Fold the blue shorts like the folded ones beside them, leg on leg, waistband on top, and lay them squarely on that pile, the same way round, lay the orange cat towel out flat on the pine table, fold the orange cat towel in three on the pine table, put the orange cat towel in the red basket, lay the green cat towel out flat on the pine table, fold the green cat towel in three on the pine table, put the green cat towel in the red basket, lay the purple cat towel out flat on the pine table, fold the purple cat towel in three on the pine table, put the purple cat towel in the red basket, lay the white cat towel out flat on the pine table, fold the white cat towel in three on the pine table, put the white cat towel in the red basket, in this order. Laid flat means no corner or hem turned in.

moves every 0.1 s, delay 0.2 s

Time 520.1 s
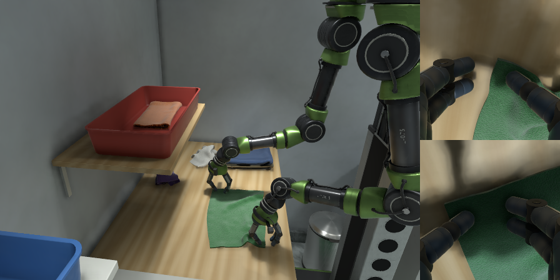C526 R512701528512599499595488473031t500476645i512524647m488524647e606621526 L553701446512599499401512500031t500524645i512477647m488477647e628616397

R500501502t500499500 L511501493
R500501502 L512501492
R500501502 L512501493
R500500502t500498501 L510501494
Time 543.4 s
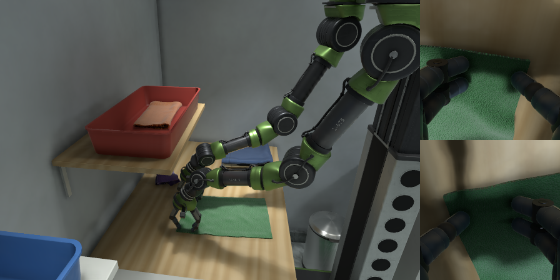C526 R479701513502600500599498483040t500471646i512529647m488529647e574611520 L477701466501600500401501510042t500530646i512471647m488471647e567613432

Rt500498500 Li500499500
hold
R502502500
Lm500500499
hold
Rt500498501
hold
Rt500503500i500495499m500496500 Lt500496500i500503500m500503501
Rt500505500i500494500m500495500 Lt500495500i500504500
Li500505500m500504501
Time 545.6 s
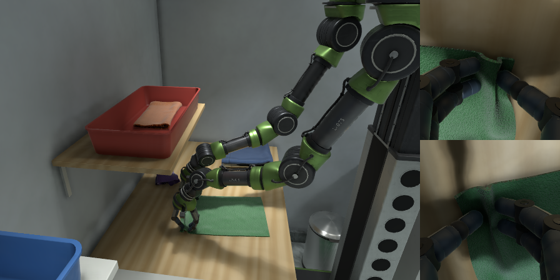C526 R479701513502600500599498483011t500485645i512512647m488514646e574611520 L477701467501600500401501510013t500514645i512482646m488485647e567613432

Rt500504500i500495500m500495500 Lt500495500i500506500m500506500
Rt500505500i500494499m500495500 L501502499t500501500i500506500m500506500
R501503501t500501500i500493499m500495500 Lt500502500i500506500m500507500
Ri500498499m500494500 Li500507499m500503499
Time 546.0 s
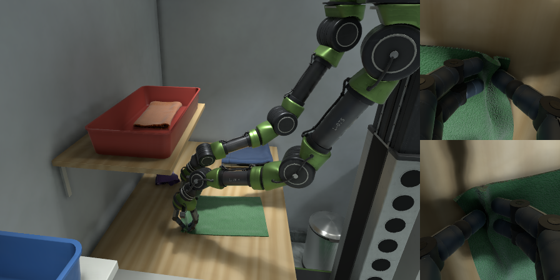C526 R479701513502600500599498483005t500487646i512510647m488509647e574611520 L477701467501600500401501510006t500510646i512486647m488488648e567613432

R502503501t500500499m500494499 Li500507499
Rm500493499 Li500507499
R501502501t500508497i500493497m500494497 L500501500i500507499
Rt500520490i500483492m500485492 Li500507499
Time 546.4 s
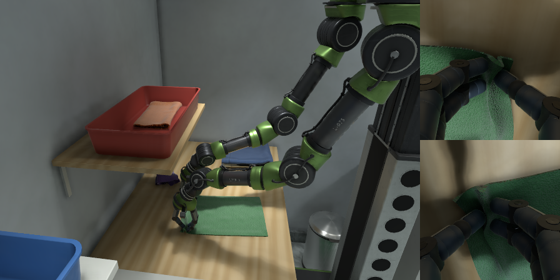C526 R479701513502600500599498483004t500486646i512509647m488506647e574611520 L477701466501600500401501510006t500513646i512490647m488490647e567613432

Rt500531482i500475487m500478486 L501502500i500507499
R502502500t500532480i500474486m500476485 Lt500494498i500506497m500506498
R502502500i500475486m500477486 Lt500481491i500515492m500516493
R502502500t500529482i500477487 Lt500471483i500524486m500524487
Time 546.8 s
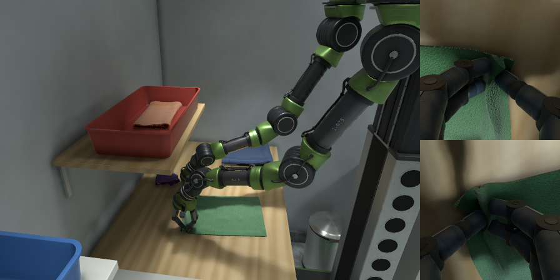C526 R479701513502600500599498483000t500490644i512504645m488503645e574611520 L477701467501600500401501510005t500513646i512493648m488489647e567613432

L501501499t500468480i500526484m500527485
R501503500 L501501499i500526485m500525486
L501502499t500470481
hold
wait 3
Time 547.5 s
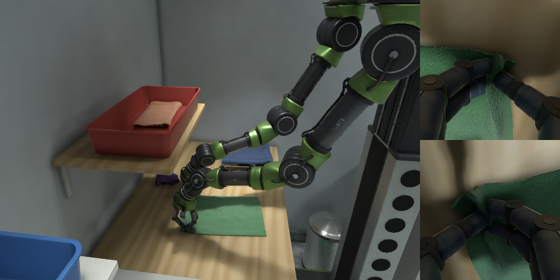C526 R479702513502600500599498483000t500490644i512504645m488503645e574611520 L477701467501600500401501510000t500511644i512494646m488492646e567613432

L501503499
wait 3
R503499500500500501500 L502499499500500501500
R504495500500499502500 L504494499500499502500
R507489500500497504500 L507488499500498504500
R510483500501496506500m500478487 L510483499500497506500
R513480500501497508500 L514481499501498508500
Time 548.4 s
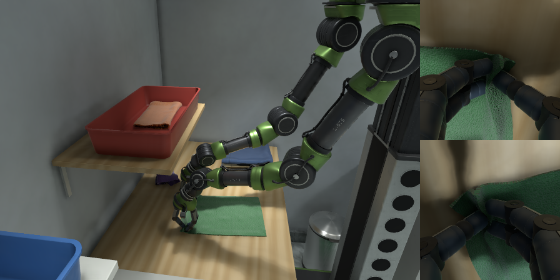C526 R479701513501600500599499483000t500490644i512504645m488503645e575612520 L477701466501600500400501510000t500511644i512494646m488492646e568614432

R516480499501498510500 L517481499501498510500
R518483499502499511500 L519484499501499511500
R519487499502499512500 L520487498502500512500
R520492499502500512500 L521492498502500513500
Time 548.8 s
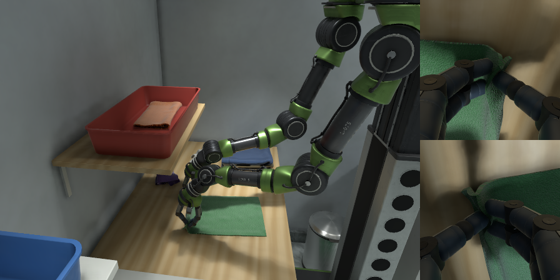C526 R483695513493600501599508487000t500490644i512504645m488503645e587616522 L481695466492600501401492507000t500511644i512494646m488492646e578618429

R521496499502500513500 L522497498502500513500
R523499499502500513500 L523501498502500513500
R524502499502500513500 L524503498502500513500
R524504499502500513500 L525504499502500513500
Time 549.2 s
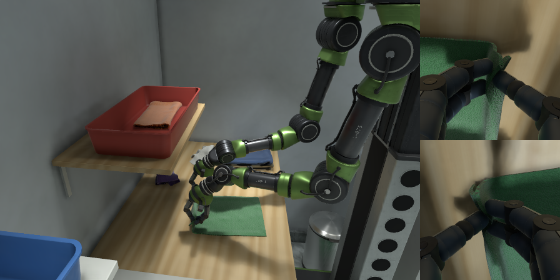C526 R490692513476597503596524488000t500490644i512503645m488503645e604621523 L488692466476597503403476506000t500511644i512494646m488493646e594621422

R523506499502500512500 L525505499502500512500
R522508499502500511500 L523508499502500511500
R521511498502500510500 L521511498502500510500
R519512499501500509500 L519512498501500509500
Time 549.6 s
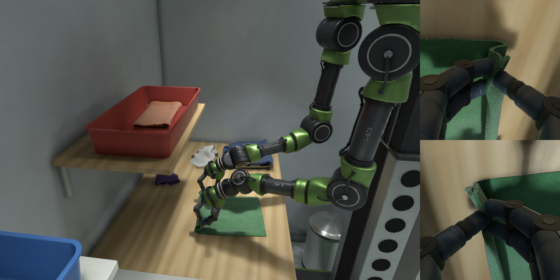C526 R496693513464593505592537488000t500490644i512503645m488503645e614622525 L495693466464593505407463506000t500511645i512495646m488493646e601622418

R516512499501499508500 L517511499501500508500
R512509499 L513509499501500506500
R509507499500499504500 L509507500501501504500
hold
